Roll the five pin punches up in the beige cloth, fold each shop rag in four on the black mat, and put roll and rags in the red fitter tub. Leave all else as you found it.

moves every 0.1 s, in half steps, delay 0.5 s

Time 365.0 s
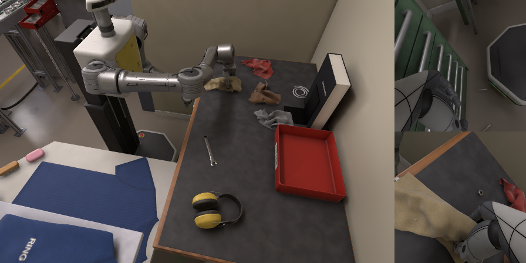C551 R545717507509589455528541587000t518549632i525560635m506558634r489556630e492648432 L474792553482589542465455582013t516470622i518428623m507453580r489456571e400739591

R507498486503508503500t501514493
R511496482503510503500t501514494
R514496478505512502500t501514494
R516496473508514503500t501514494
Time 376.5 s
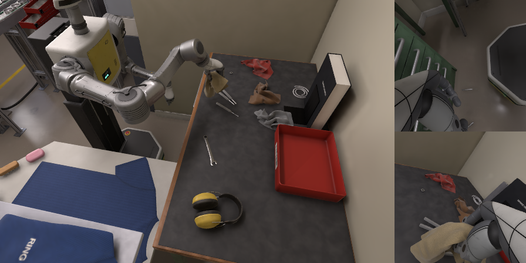C551 R519677472500600500592500540000t519550632i525560635m506558634r489556630e443636390 L442792559482589542465455582013t516470622i518428623m507453580r489456571e368739597

Rt501514494
Rt501514494
Rt501514494
Rt501514494
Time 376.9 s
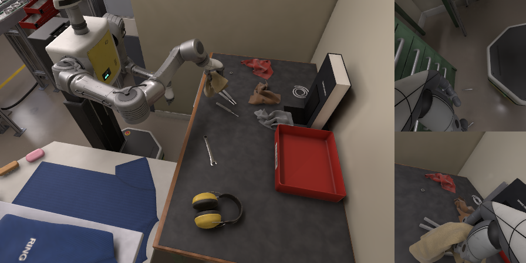C551 R519677472500600500592500540000t519550632i525560635m506558634r489556630e443636390 L442792559482589542465455582013t516470622i518428623m507453580r489456571e368739597

Rt501514494
Rt501514494
Rt501514494
Rt501514494
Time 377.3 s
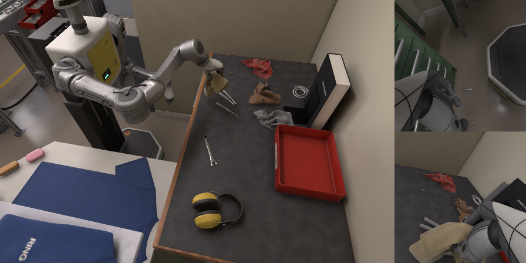C551 R519677472500600500592500540000t519550632i525560635m506558634r489556630e443636390 L442792559482589542465455582013t516470622i518428623m507453580r489456571e368739597

Rt501514494
Rt501514494
Rt501514494
Rt501514494
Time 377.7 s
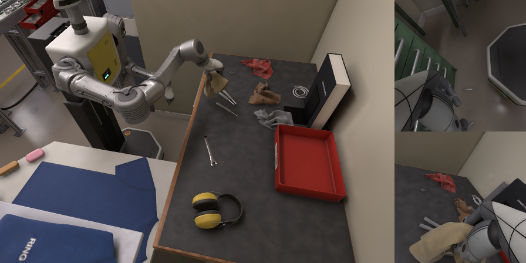C551 R519677472500600500592500540000t519550632i525560635m506558634r489556630e443636390 L442792559482589542465455582013t516470622i518428623m507453580r489456571e368739597

Rt501514494
R497496497t501514494 L502494499t500499500i500501500
R498496495t501514494 L511484499497502499500
R499494489t501514494 L522474499492504497500
R500490485500502500500t501514494 L530464499489504496500
R498488481t501514494 L541454499489506496500
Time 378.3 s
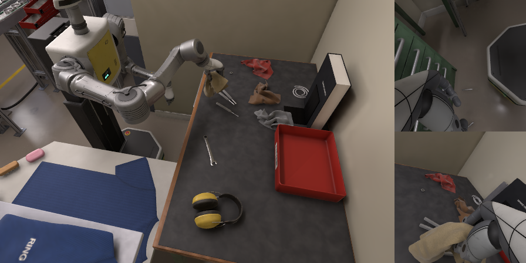C551 R519677472500600500592500540000t519550632i525560635m506558634r489556630e443636390 L442792559482589542465455582013t516470622i518428623m507453580r489456571e368739597

R498486477500502500500t501514494 L552442498487506495500
R500486471500502500500t501514494 L555436499482506495500
R500484471500502500500t501514494 L556434498482508495500e557498509
R498484472500502500500t501514494 L556436498484508494500e562498505
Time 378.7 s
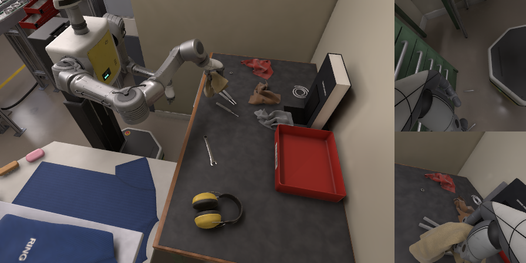C551 R519676470500600500592500540000t519550632i525560635m506558634r489556630e442636389 L446788559484591539466458584012t516469622i518429624m507453580r489456571e372739599

R498484472500504500500t501514494 L558434498484508494500e562494507
R498486472t501514494 L556434498482508495500e565492508
R498484472t501514494 L554434497482508495500e564490506
R498484472500502500500t501514494 L550430495484508494500e564486510
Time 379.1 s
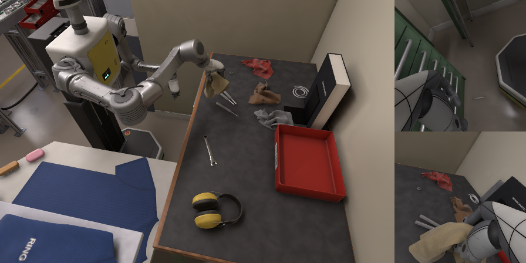C551 R519673465500600500592500538000t519550632i525560635m506558634r489556630e440634386 L459774558490596528469470590012t516469622i518429624m507453580r489456571e383738602

R499484474t501514494 L547426492484508494500e568470533
R499486474500502500500t501514494 L541426488486510498500e570466534
R498486472499504498500t501514494 L538424487490510498500e575458534
R498486472t501514494 L535422484490512498500e575452534
